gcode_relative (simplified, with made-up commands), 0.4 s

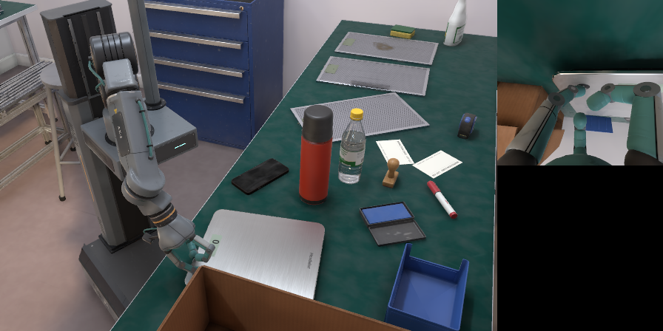R 688 -144 867, 47 19 -86, -7 98 17, 10, tips 0 1 146, 16 10 109, -17 9 108. Camera 1374 -507 1745, -64 49 -60, 63 78 -3

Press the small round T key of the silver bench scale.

G91 G1 X-0.4 Y-0.2 Z-1.2 A0.0 B0.0 C0.0 S11.5
M100 (thumb) 0.0 -3.4 1.7
